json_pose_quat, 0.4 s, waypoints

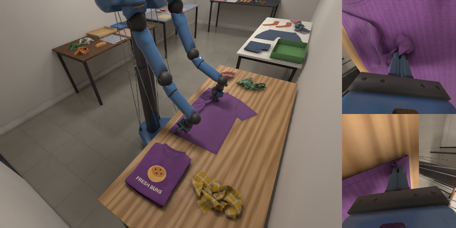R 405 -306 831, -60 0 -80, -80 0 60, 4. L 499 165 831, -20 13 -97, 83 -50 -24, 5. Base. Camera 858 -1035 1798, -41 60 -68, 84 54 -4
{"right": {"position": [0.405, -0.306, 0.831], "rotation": [0.223, 0.672, -0.671, -0.221], "gripper": 0.004}, "left": {"position": [0.499, 0.165, 0.831], "rotation": [0.106, -0.865, -0.487, 0.057], "gripper": 0.005}, "base": [0.000, 0.000, 0.000]}

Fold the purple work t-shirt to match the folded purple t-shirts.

{"right": {"position": [0.407, -0.307, 0.831], "rotation": [0.189, 0.680, -0.684, -0.186], "gripper": 0.006}, "left": {"position": [0.510, 0.162, 0.831], "rotation": [0.094, -0.866, -0.488, 0.050], "gripper": 0.007}}
